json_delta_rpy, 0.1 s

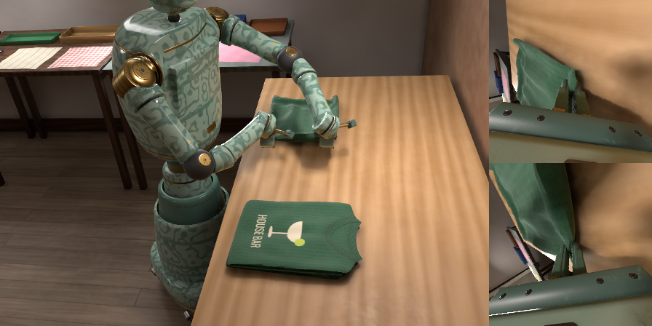R 315 140 22, -22 70 -68, 20 -65 -74, 8. L 512 204 19, -21 70 -68, 20 -65 -73, 8. Base. Camera 1025 -1296 993, -42 72 -56, 89 44 -10

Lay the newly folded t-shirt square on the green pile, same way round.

{"right": {"position": {"x": -0.1, "y": 0.0, "z": 2.0}, "rotation": {"roll": -0.2, "pitch": 0.0, "yaw": 0.0}, "grip": 0.06}, "left": {"position": {"x": -0.4, "y": 0.3, "z": 2.5}, "rotation": {"roll": -0.4, "pitch": 0.0, "yaw": 0.0}, "grip": 0.06}}
